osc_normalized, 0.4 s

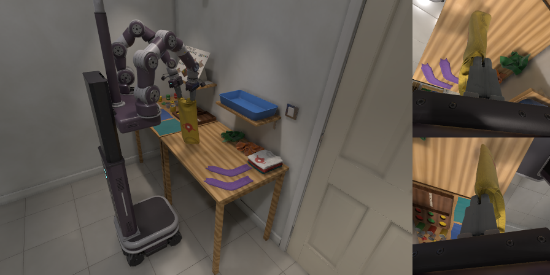R 424 -18 403, 8 14 -99, -88 -46 -14, 3. L 372 78 402, 19 -11 -98, 88 46 12, 2. Base. Camera -292 -1295 951, 47 72 -50, 84 -54 2

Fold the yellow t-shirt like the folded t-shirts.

[0.031, 0.066, 0.007, -0.027, 0.008, 0.194, 0.99, -0.051, 0.026, 0.007, -0.027, 0.014, 0.186, 0.92, 0.000, 0.000, 0.000]
